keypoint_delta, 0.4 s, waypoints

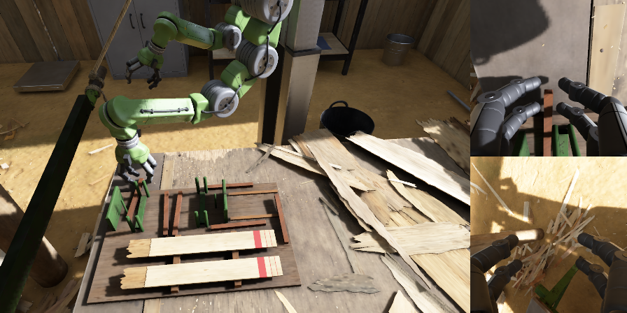R -384 573 1040, -57 82 -3, 74 53 42, 73, tips 18 -45 147, 18 44 146, -18 44 146, -18 -44 146. L -308 688 622, 0 100 0, 100 0 -2, 21, tips 18 19 146, 18 -18 146, -18 -19 146, -18 18 146. Base. Camera 1438, 0 69 72, 100 0 0

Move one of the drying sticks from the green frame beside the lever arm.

R500500500497498498503502502t500500500i500500500m500500500r500500500 L500493497505501501496501501t500501500i500498500m500497501r500502500 B500500500
